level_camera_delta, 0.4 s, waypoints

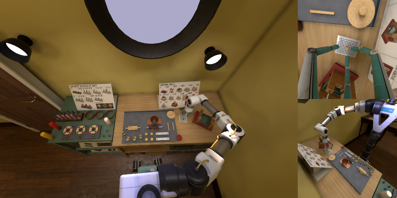R 359 1126 521, 0 100 0, 40 0 92, 40, tips 0 -39 200, 18 10 200, -17 10 200. Base. Camera 1184, 0 84 54, 100 1 0

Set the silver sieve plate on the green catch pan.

R497515500500499500487t500512499i495497499m504497499 B500500500
